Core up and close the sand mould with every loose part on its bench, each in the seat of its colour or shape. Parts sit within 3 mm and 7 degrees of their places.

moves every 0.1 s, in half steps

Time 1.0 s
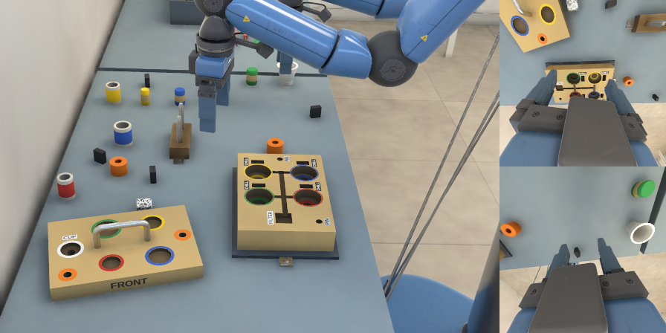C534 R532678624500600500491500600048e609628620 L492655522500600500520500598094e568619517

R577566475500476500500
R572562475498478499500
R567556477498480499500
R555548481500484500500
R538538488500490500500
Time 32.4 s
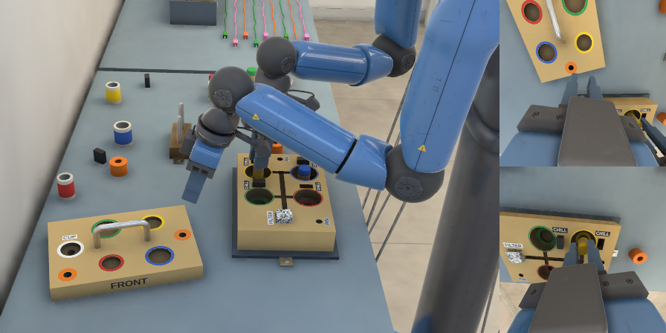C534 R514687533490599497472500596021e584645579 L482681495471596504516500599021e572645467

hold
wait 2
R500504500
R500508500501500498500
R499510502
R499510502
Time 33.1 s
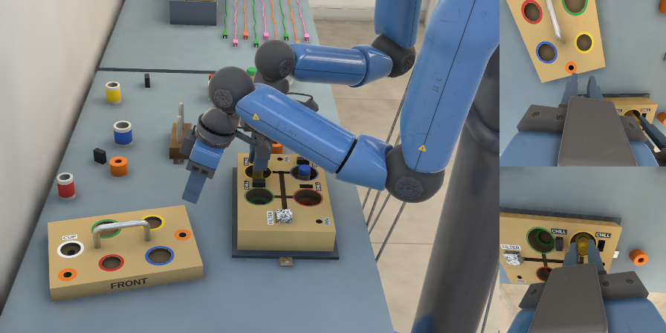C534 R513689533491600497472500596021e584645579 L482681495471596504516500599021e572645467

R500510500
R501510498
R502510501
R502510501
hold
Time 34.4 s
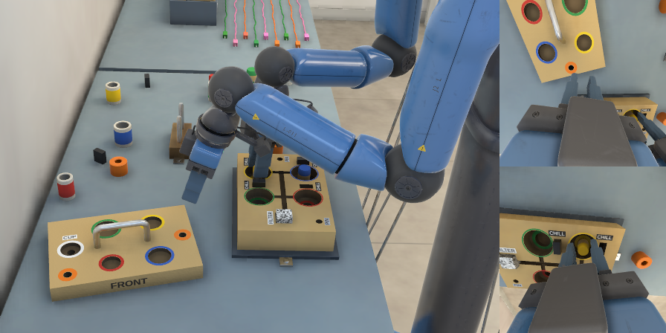C534 R513692533491600497472500596031e585645579 L482681495471596504516500599021e572645467

hold
hold
R498484504 L499498513500502500500
R497468512500504500500 L497498527501504498515
R492464532500508500500 L494498543499506497500
R487466553500514500511 L491498555500508496500
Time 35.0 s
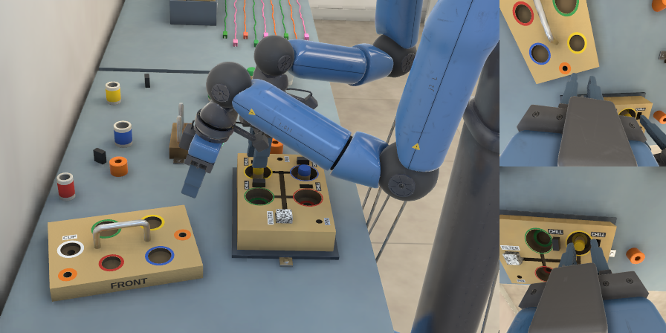C534 R513686537490600497475500597031e585645579 L482681501472596505518500598028e570645469

R480472579500520500500 L490496561500508496500
R476480599500524500500 L489496563498508495500
R474488607500528500500 L489496563498508495500
R474492607502528501500 L489496563500508496500
R473496606502528501500 L489496563500508496500
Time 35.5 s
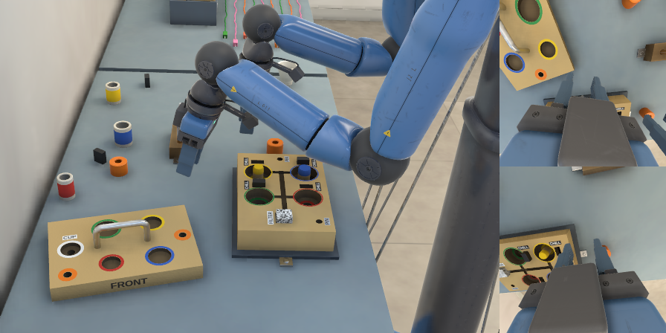C534 R506681563490600499498501600042e588644575 L479680519477597506526500597036e559643476

R473498606503528499500 L489496563500508496500
R472502608503528499500 L489496563500510496500
R472506608502528501500 L489496563500510496500
R472508608502528501500 L489496563498508495500
R472508608502528501500 L491496564498508495500
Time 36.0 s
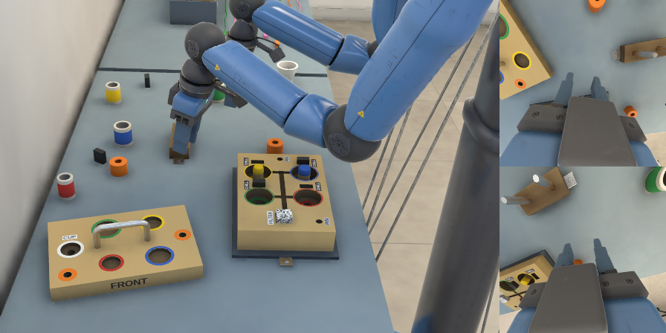C534 R499682592491600501525501597042e579645572 L476679536482598506534500594036e549638486

R472508608502528501500 L491496564500508496500
R474510609503528499500 L490498561500508496500
R474512609503526499500 L490498561498508495500
R472514608502526501500 L488498562497508497500
R473516606502528501500 L489498563499508497500
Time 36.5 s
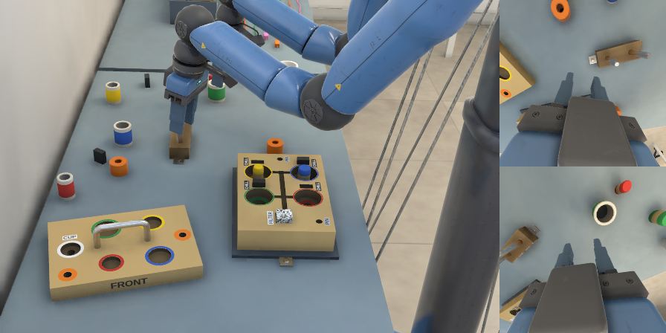C534 R491685622491600504549501587042e564644580 L473679554487599505541501591036e540630499

R473516606502528501500 L490498561500508496500
R473518600502526501500 L491500559500508496500
R478520589502524501500 L491502551499508497500
R483520567502518501500 L495502537499506497500
R488518543502510501500 L496500524
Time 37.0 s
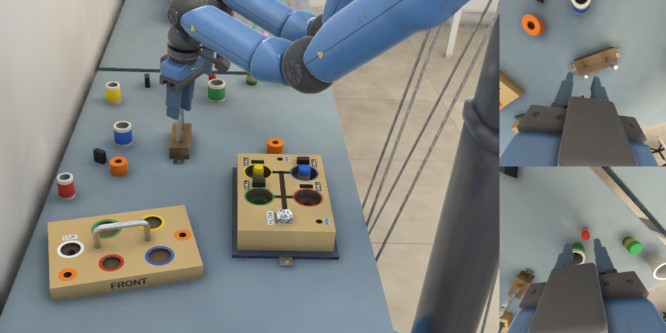C534 R485691647492600506567501574042e551640593 L470679569491599505548500588036e532619510

R494510519 L500500511
R498502504500502500500
hold
hold
hold
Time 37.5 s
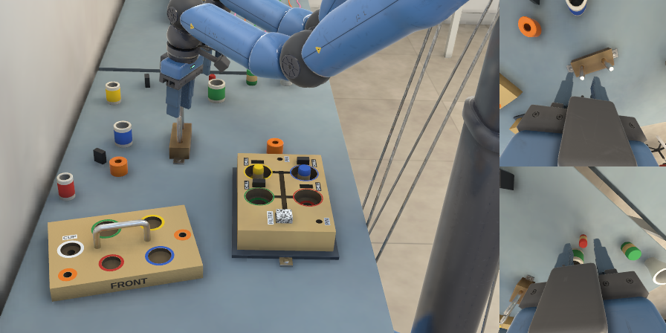C534 R485692650493600507569500572042e550639595 L470679570491599505548500588036e532618511

hold
R500510500 L500520500500502500500
R500520500503500499500 L500540500
R500524500 L498546499
R501522498500500500460 L498542499500500500464
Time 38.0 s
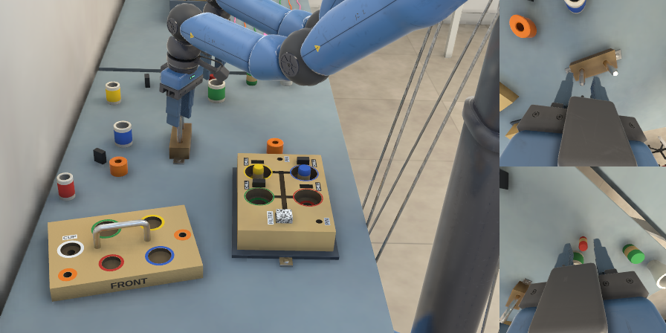C534 R484696650493599508569499572042e550639594 L470686570491600505548500587036e531617512

R500514500500500500460 L500528500
R500506500500500500460 L499512502
L499504502
hold
R500500500500500500471
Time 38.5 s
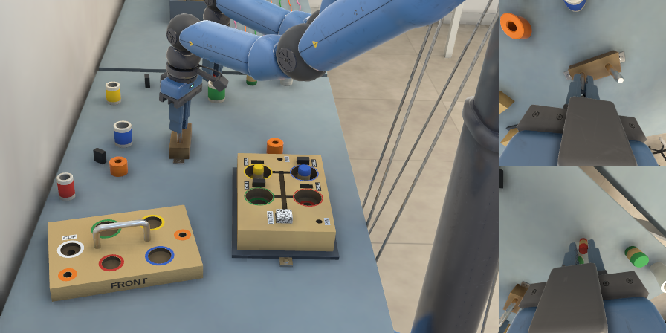C534 R484698650493599507569500572017e550639594 L470691570491600505548500587011e530616512

hold
hold
hold
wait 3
R502478501 L501472498
R503454499 L502446496
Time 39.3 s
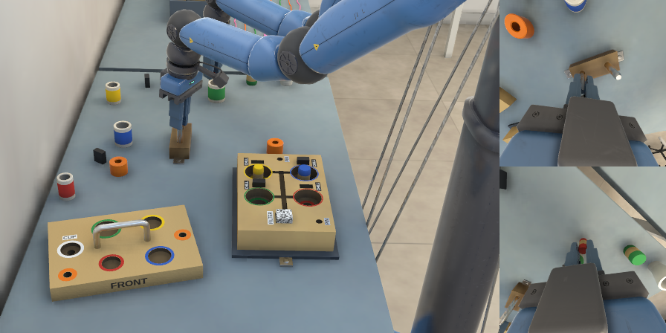C534 R484695650493599507569500572017e550639594 L470687570491599505549500587011e531617512

R503438493500498500500 L506440481
R505434483500494500500 L513448460
R514438464500486500500 L521460433
R523444444500478500500 L525472410
R530456422500470500500 L529486399
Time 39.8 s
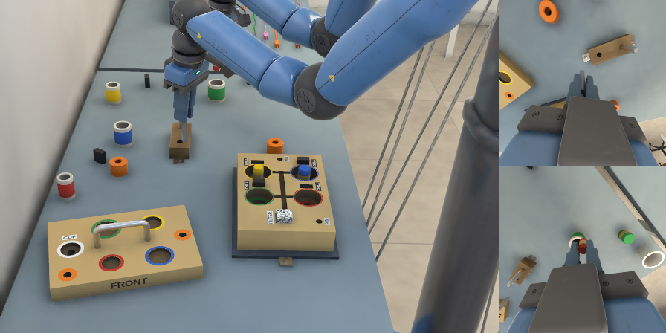C534 R488679640491599507559499581017e553641591 L474675554491599505548500587011e538628501

R535466406498466499500 L531494396
R538474401498464499500 L529502395
R538482401498462499500 L529506395
R538490401498462499500 L530510397
R538494401498462499500 L530514397
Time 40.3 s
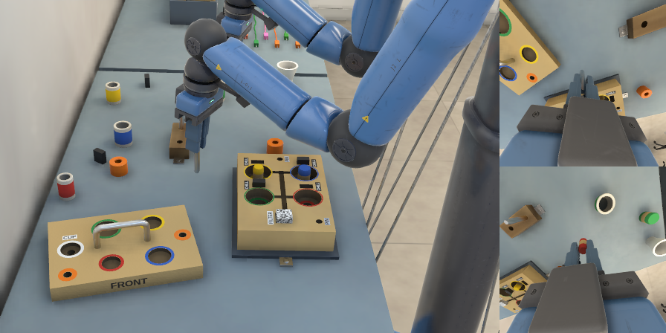C534 R499673613490599503527500596017e568645577 L483676525491599505549500587011e551640483

R539496402500462500500 L530516397
R539498402500462500500 L529514399
R538498401498462499500 L527514405
R538500401498462499500 L525514415
R538502401498462499500 L517512437
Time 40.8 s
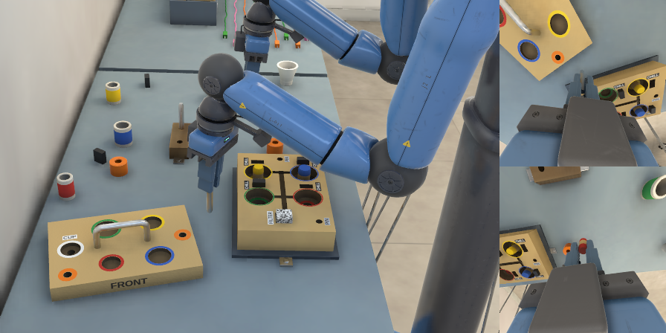C534 R509672585490599500491499600017e586645571 L490680499491599505549499587011e566644470

R538502401498462499500 L511510461
R538502401498462499500 L506504481
R537504403498462499500
R539504402498462499500 L500500500
R540504400498462499500
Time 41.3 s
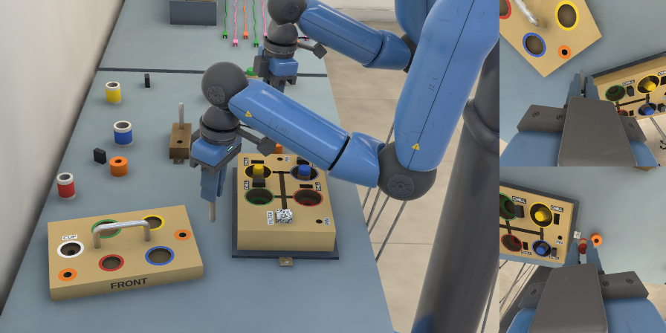C534 R520672558491600497456499590017e597643578 L492681495491600505548500587011e569645468

R538506401498462499500
R538506401498462499500
R538508399498462499500
R538510399498462499500
R538512399496462498500
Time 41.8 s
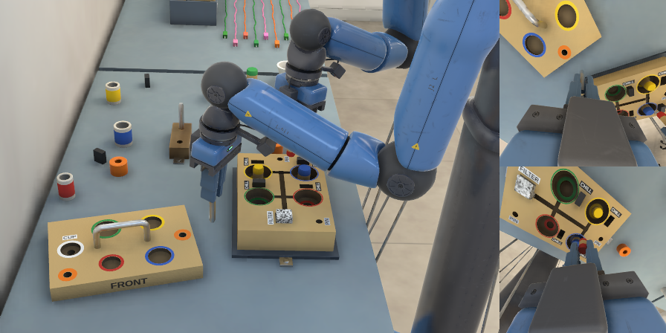C534 R531674531493600494427499568017e591643586 L492681496491600505548500587011e569645468

R538514401496462498500
R534518414498468499500
R526522431498474499500
R516528455498484499500
R508532477500492500500
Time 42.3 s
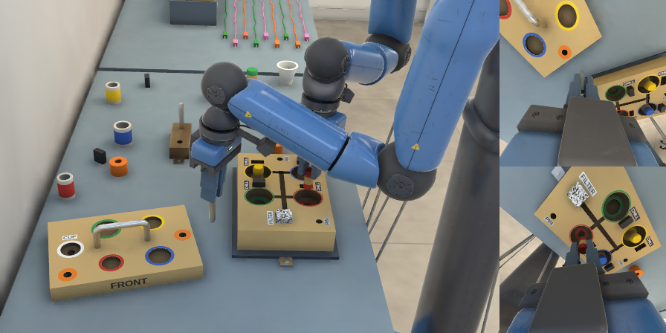C534 R538681513495600492413500549017e582645583 L492681495491600505548500587011e569645468

R504538491500496500500
R502540496
R500526500
hold
hold
hold
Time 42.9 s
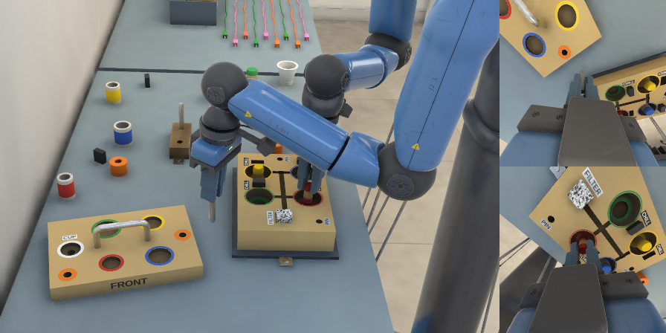C534 R538687512495600492412500548017e582644584 L492681495491600505548500587011e569645468

hold
R500500500
R500504500498500499500
R501508498
R500510500
R500510500
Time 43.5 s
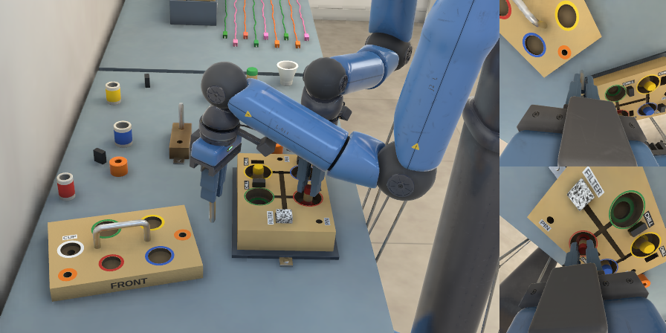C534 R538689512496599491412500548017e583644584 L492681495491600505548500587011e569645468

R500510500
R502510501
R502512501
R500510500
R500506500
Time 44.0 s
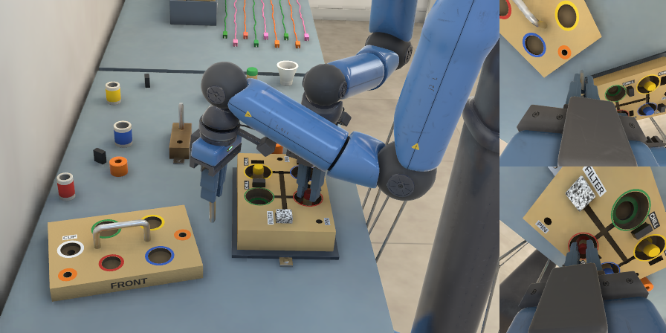C534 R538692512495599491412500548017e583644585 L492681496491600505548500587011e569645468

R500502500500500500510
hold
hold
hold
hold
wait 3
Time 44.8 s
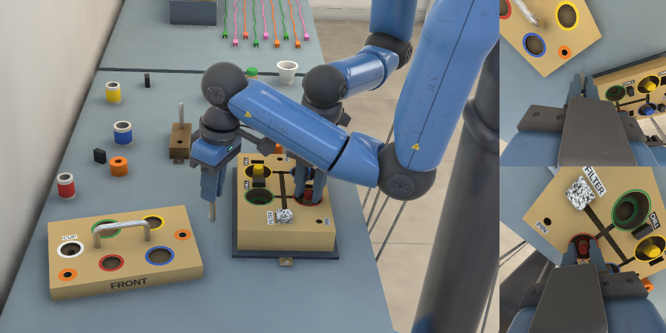C534 R538692512495599491412500548027e583644585 L492681495491600505548500587011e569645468

R497482501500502500500 L518482488501500503500
R489466504500504500500 L539464476
R474462510500510500500 L562460464503500503500
R455468517499518502511 L582464458502500505500
R434476525499528502500 L595474463502498505500
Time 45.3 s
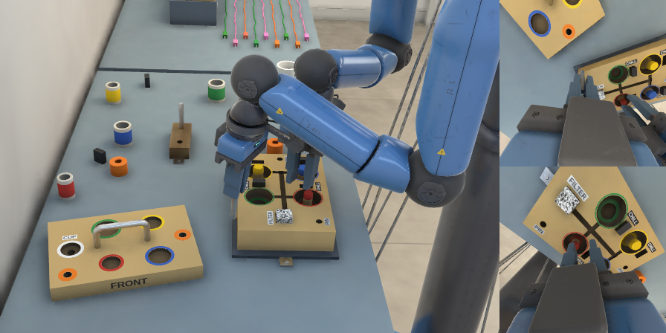C534 R532685515495599491416500555027e582645582 L505673488488599507548500587011e583645464

R417484533499536502500 L597486478
R407490537499538502500 L598496500499500497500
R404496538499538502500 L597504517
R406502539498540504500 L592512530498500495500
R407506537500540504500 L584516537499500493500
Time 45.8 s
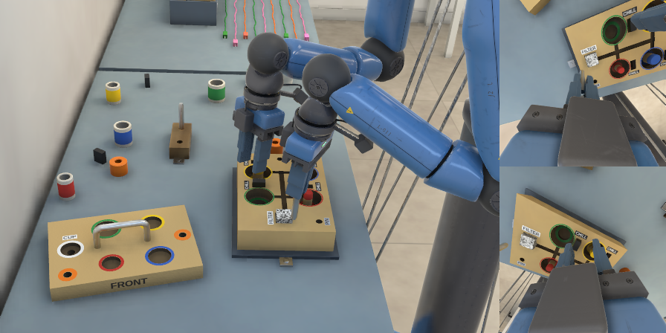C534 R507683525490599492441501581038e576645574 L532673489488599505548501588011e606640451

R407510537501538503500 L562518532498500495500
R407512537499538502500 L540518522
R407514537498540504500 L518512513
R407514537500540504500 L505504504501500498500
R406514539500538504500
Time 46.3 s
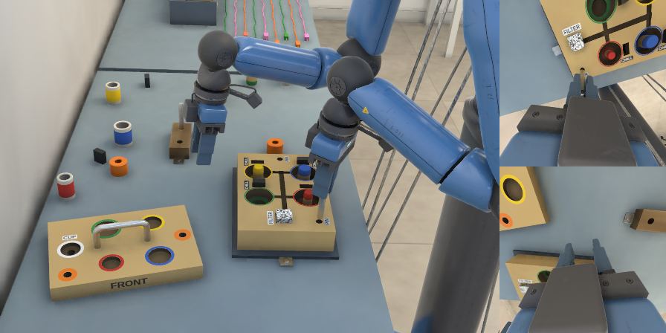C534 R482686535486599496475501597038e562644568 L542676494491599505548500588011e606637441

R406514539501538503500
R409516538501538503500
R409516536500538504500
R409516536500538504500
R407514537501538503500
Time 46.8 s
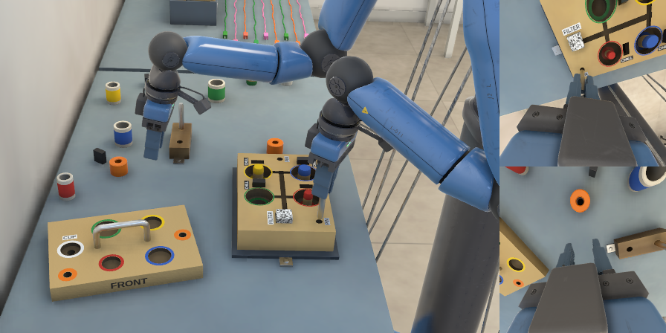C534 R456691546483599502512500599038e543639565 L542676494491600505548500588011e606637441

R407514537501538503500
R409514536502538505500
R417514535502536505500
R424512532501532503500
R444508523501524503500
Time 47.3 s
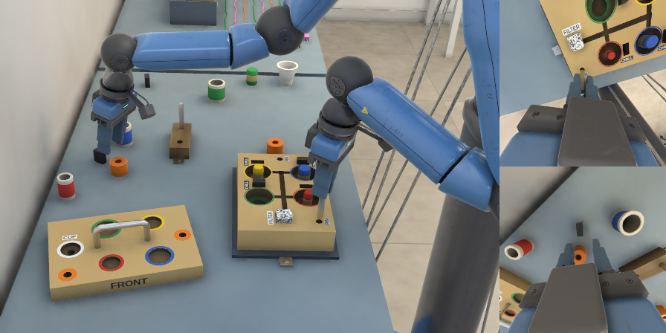C534 R432695556483598509545500589038e520626564 L542676494491600505548500588011e606637442

R464504512501516503500
R484502506
R497500501500502500500
R501500498
hold
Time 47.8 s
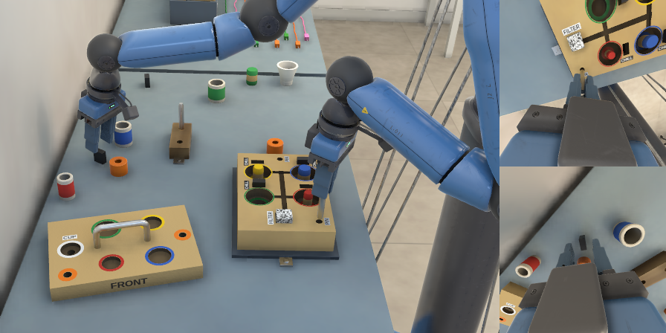C534 R427695558483598510551500586038e514621564 L542676494491600505548500588011e606637442

hold
R500504500 L499504502
R500508500 L499508502
R500510500499500502500 L500508500500502500500
R500510500 L500510500
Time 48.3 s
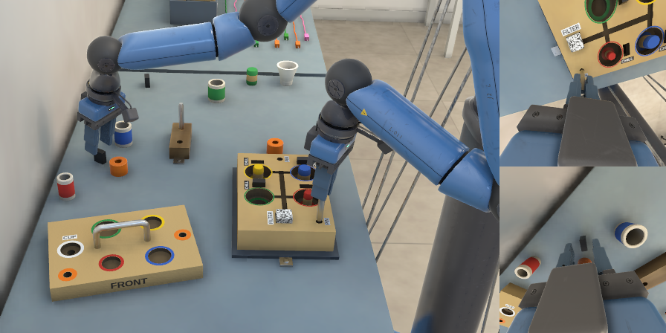C534 R427697558483598510551500586038e514621564 L541678494491600505548500588011e606637441

R500510500 L500510500
R500508500 L500510500
R500508500 L500510500
R500508500 L500508500
R500508500 L500508500
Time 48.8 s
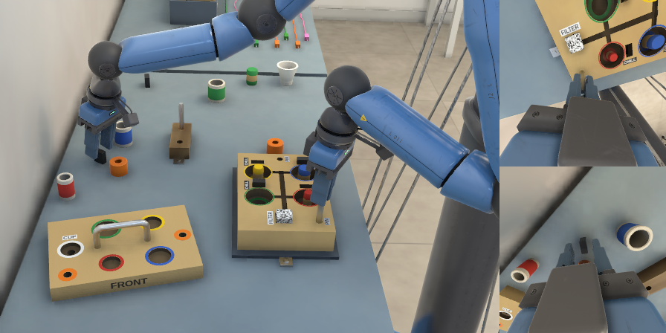C534 R427700558482598510551500586038e513620564 L541681494491600505549500587011e607637441

R500510500500500500462 L502510501
L502510501
L500508500
L500508500
L500510500
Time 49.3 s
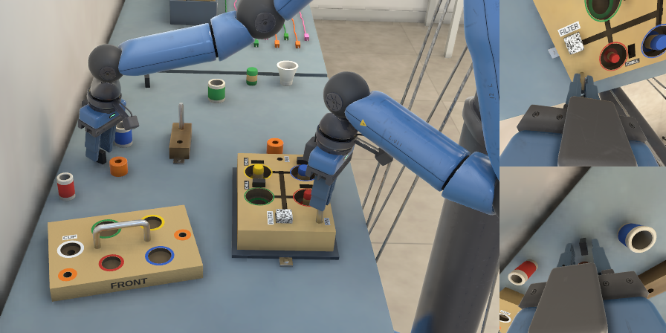C534 R427701558482598510551500586028e512619564 L541684494491600505549500587011e607637441

L500510500
L500508500500500500517
L503506499
hold
hold
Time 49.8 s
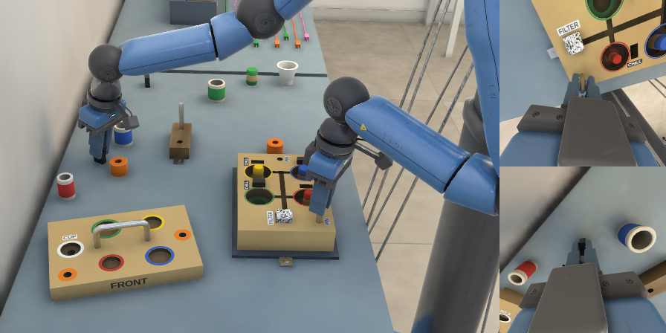C534 R427701558482598510551500586012e512619564 L542686494491600505549500587024e607637440

hold
hold
hold
hold
hold
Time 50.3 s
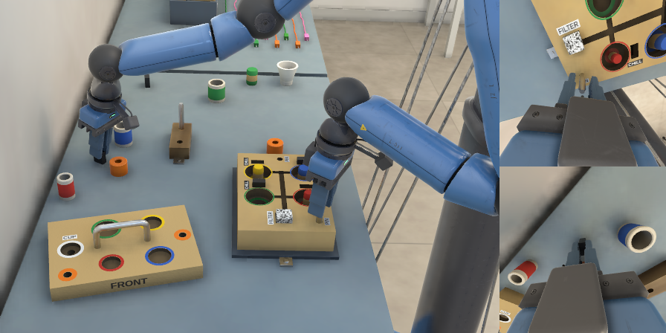C534 R427701558482598510551500586012e512619564 L542686494491600505549500587028e607637440

R502482501 L500474500
R504462500 L497450501
R519452497500496500500 L486444502
R540450494500492500500 L472450503502500501500
R568454489500488500500 L455470504503500503500
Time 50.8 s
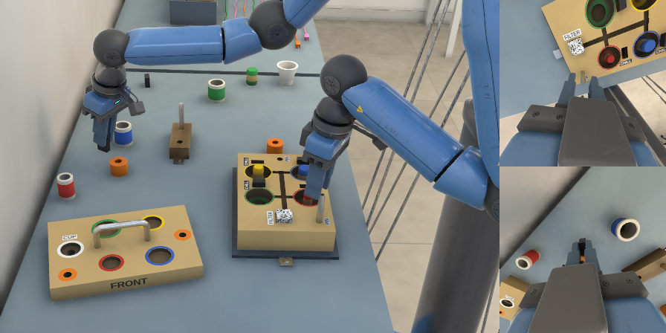C534 R431691558482598509549501587012e521626564 L538674495491599506549499587028e605639445

R591460483501484498500 L440492506500500504500
R600468481501482498500 L438514507500500504500
R603476480500480500500 L441528504503500503500
R605484481501480498500 L455534504
R605488481501482498500 L472534503501500503500
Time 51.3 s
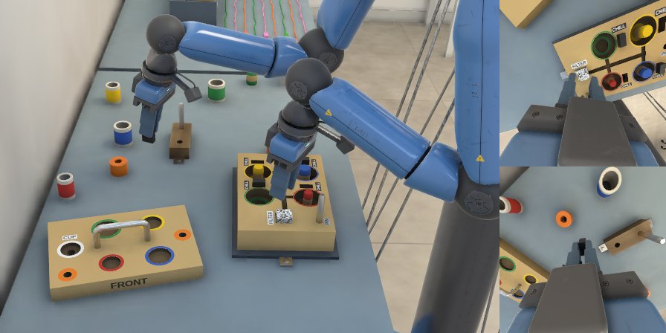C534 R458683553480598506533500594012e546640566 L523679496488599507549499587028e597643455

R605492481501482498500 L488520501
R605496481501480498500
R605498481500480500500
R605500481500482500500
R605504481499480497500 L500500500
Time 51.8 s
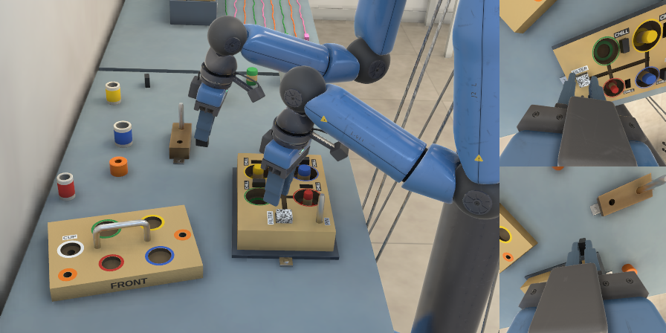C534 R487681547479598503516500599012e572645572 L521681496487599507549500587028e597643455

R602508482499480497500
R595510483500482500500
R586510484500484500500
R565512487500488500500
R541512492500492500500
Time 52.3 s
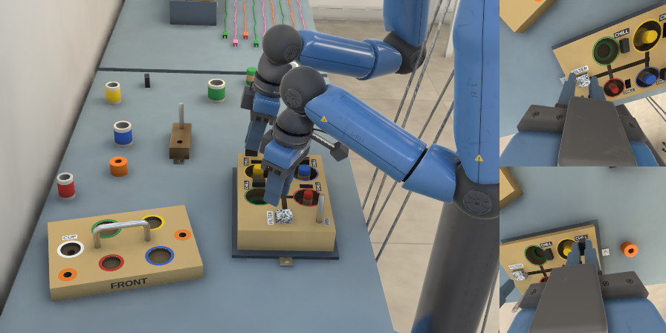C534 R511684543479598500499500600012e591644582 L521681496487599507549500587028e597643455

R519508497 L500500500
hold
hold
hold
hold
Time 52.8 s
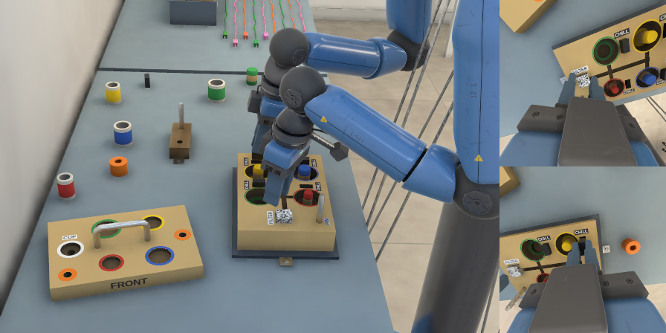C534 R514685543479598500498500600012e593643584 L521681496487599507549500587028e597643455

R500504500499500497500
R500508500
R498510499
R500510500
R500508500
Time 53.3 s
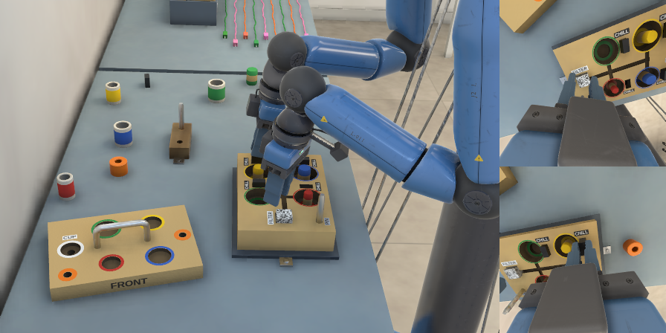C534 R513687543481598499498500600012e593643583 L521681496487599507549500587028e597643455

R501508498
R501510498
R500510500
R500510500
R500510500
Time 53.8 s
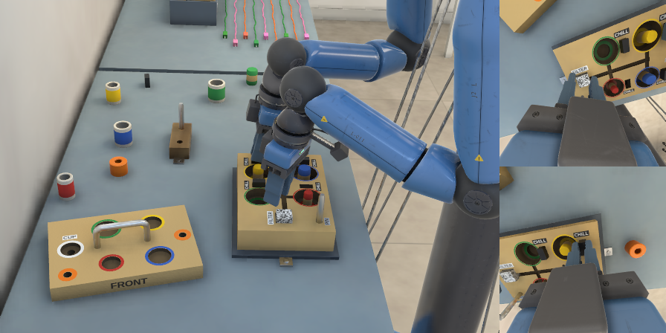C534 R513690542481598499498500600012e593643583 L521681496487599507549500587028e597643455

R500508500
R500508500500500500510
R500506500500500500509
hold
hold
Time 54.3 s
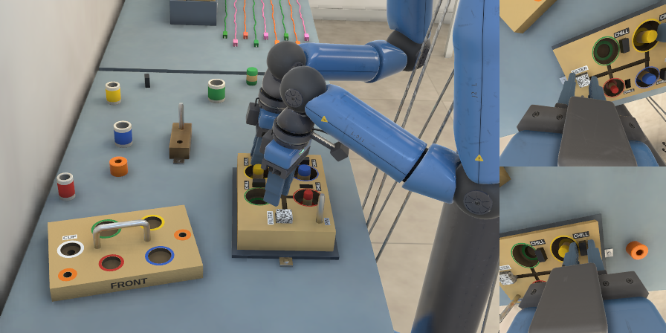C534 R513692542481598499498500600021e593643583 L521681496487599507549500587028e597643455

hold
hold
R498482504 L497500507
R495466511 L491498516499500502500
R484466526499500502500 L483498529501500503500
R469472545499498502529 L473498545503500503508
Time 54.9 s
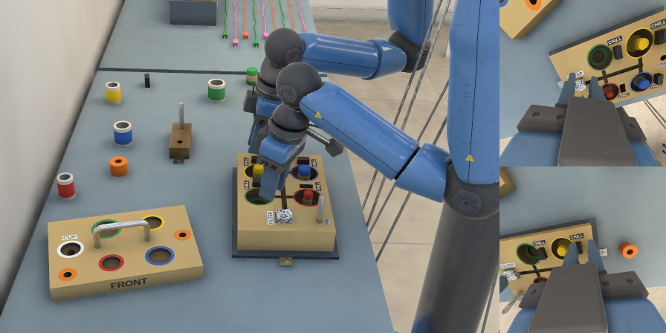C534 R511686547480598499498501600021e593643582 L518681501486599508549500587028e594643456

R455478567501498503500 L465498559503498503500
R443486584500496504500 L459496567502500505500
R438492591499496506500 L458496571502500505500
R440498591502498505500 L459498573504500506500
R440502591502498505500 L459498573504500506500
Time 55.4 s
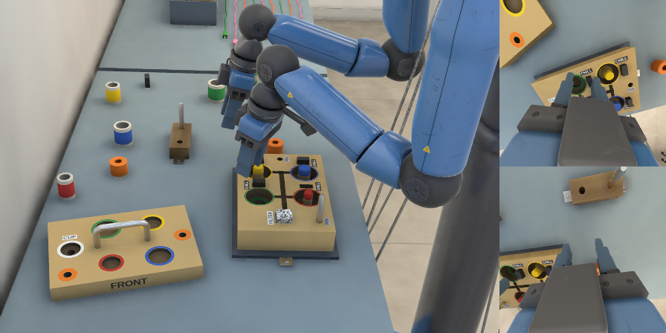C534 R495683570476597498495501600050e588644574 L507681520481598510548500588036e579645464

R440504591502496505500 L459496572505500504500
R440508591502496505500 L459496572505500504500
R440510591501496507500 L458496571502500505500
R440512591 L457496573502500505500
R440514591500498504500 L459496573504500506500
